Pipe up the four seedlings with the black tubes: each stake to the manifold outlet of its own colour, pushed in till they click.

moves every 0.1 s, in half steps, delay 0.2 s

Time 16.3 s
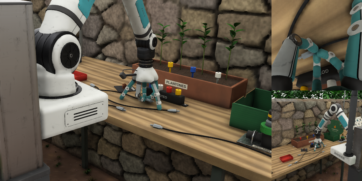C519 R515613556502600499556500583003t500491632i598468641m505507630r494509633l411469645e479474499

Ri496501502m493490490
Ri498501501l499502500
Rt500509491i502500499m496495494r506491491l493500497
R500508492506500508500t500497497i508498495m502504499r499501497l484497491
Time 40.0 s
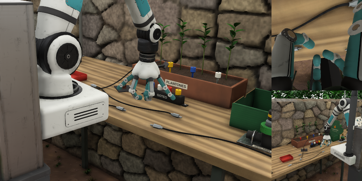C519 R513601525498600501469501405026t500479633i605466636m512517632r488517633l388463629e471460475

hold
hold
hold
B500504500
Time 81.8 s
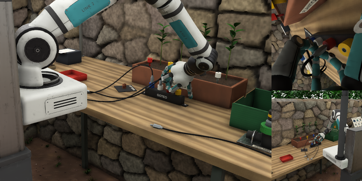C519 R540596567455559567440536428002t500492636i613463629m504511634r495504637l468487654e499491496

hold
hold
R504526496
hold
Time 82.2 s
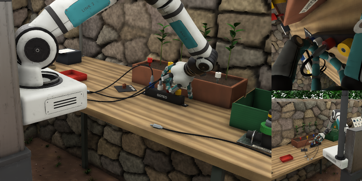C519 R540596566455558567441536428002t500492636i613463629m504511634r495504637l468487654e499491496

hold
R506528496
R508530496
R506532496
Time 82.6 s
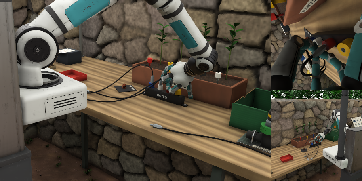C519 R540596566455559567441536428002t500492636i613463629m504511634r494504637l468487654e499491496

R502530496
R504530494
R506530492
R510530494
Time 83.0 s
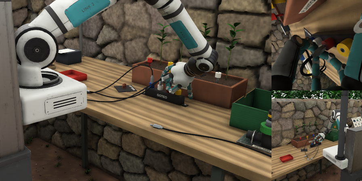C519 R540596566455558567441537428002t500492636i613463629m504511634r494504637l467486654e499491496

R512528496
R510528500
R508528502494502496500
R506530500
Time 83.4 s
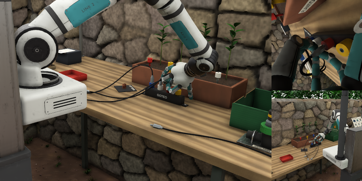C519 R540597566454558567441536428003t500491637i613463629m503512634r494504637l466486654e500492496

R506528496
hold
hold
R504526496t500500495m503494498r501503495l476495501
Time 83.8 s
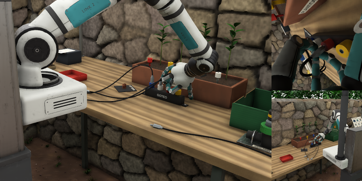C519 R540597566455558568440537428003t500491637i613463629m503513634r494504637l466487654e500492496

R504524496t500496494m505496498r499506496l413475466
R504520498t500493493m506500498r497509496l403472446
R502506500498500498500t500493493m509503499r497509498l426478447
R500498500m511503501r498507500l483494484
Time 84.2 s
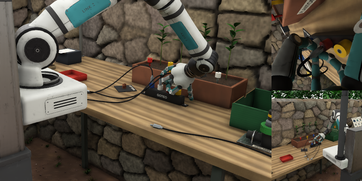C519 R540599566455559567440536428008t500487636i613463629m502512633r492505634l441480655e500492496

Rt500497500m511502502r500505501l507501508
R498496498502500500500t500501503m511502504l508502509
R498494498m511501504l506502507
R498496498502500500500t500502502m512501504l504501504
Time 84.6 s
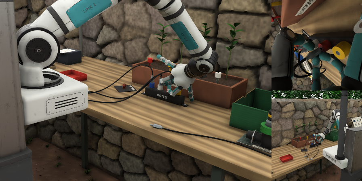C519 R541599566456560566440536428019t500480629i613463629m505514629r489513632l380461622e500491496

R498496500m511500504
R500496500502500500500m510500505
R500494500
R498490500m507500504
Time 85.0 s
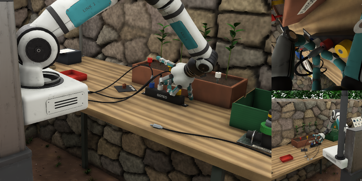C519 R540597566455559567440536428020t500482632i613463629m511514630r489514633l388464630e499491496

R498486500498500498500
R498484500m503499502
R498484500496500498500m501497500
Rm499496498
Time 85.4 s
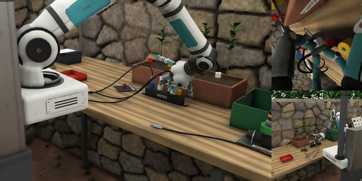C519 R540595566456559567440536428023t500482632i613463629m517516635r489514633l389464631e498489496

R498494498m496494496
Rm494493495
Rm492493494
Rm490496494r502499500
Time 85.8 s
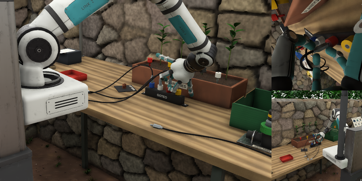C519 R540593567456561566440535428026t500482633i613463629m521517638r489514633l389464631e497488496

R498496500m490497495r503496500
R498498502m491498495r503496500
R498498502r503496500
R498502502r503496500
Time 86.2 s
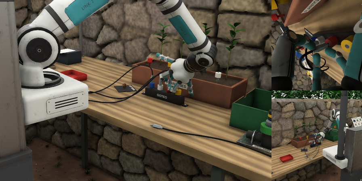C519 R540593567456561566440535428023t500482633i613463629m517517636r491513633l389464631e497488496

Rr503496500
Rr503496500
Rr504495501
Rr504495501
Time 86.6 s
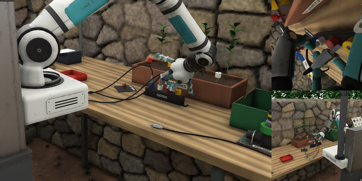C519 R540594567456561566440535428015t500482632i613463629m511515632r494508633l389464631e497488496

Rr504495500
Rr502497499
Rt500503498i499500501m498498498r501498497l499500499
Rt500501500i499500500m499499500r500500501l498500498
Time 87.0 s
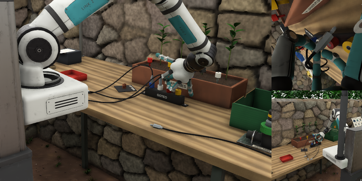C519 R540594567456561566440535428011t500482632i613463629m511515632r498503634l389464631e497488496

Rt500504500m497496500r501498500
Rt500504501m498497501l498499498
Rm498496501
Rt500505500m497496500
